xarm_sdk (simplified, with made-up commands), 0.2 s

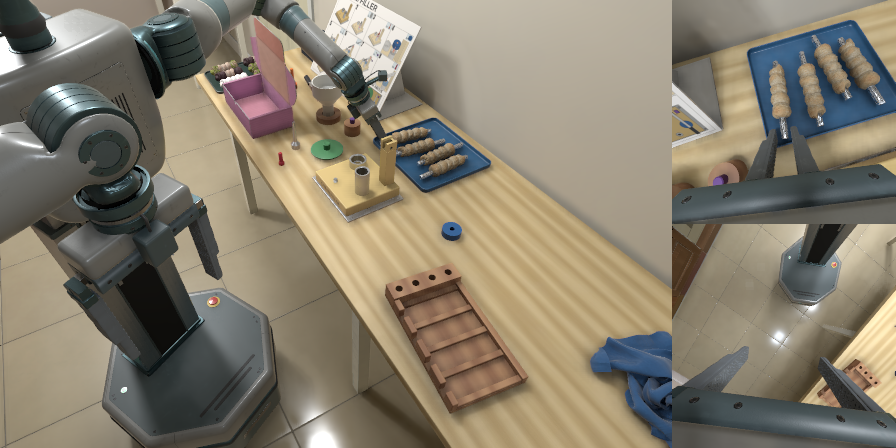R 496 -164 397, 0 0 -100, 0 100 0, 128. L 296 735 44, 26 36 -90, 81 -59 0, 26. Base. Camera 857 -304 872, -41 56 -72, 83 56 -3
right.set_servo_cartesian([496.4, -163.5, 396.7, -179.9, -0.1, 180.0])
right.set_gripper_position(850)
left.set_servo_cartesian([295.6, 735.4, 44.4, -179.8, -26.4, 53.6])
left.set_gripper_position(169)
base.move(0.0, 0.0, 0.0)

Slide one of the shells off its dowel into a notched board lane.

right.set_servo_cartesian([496.3, -163.4, 396.9, -179.9, -0.1, 180.0])
left.set_servo_cartesian([298.1, 739.8, 23.6, -179.9, -26.4, 53.5])
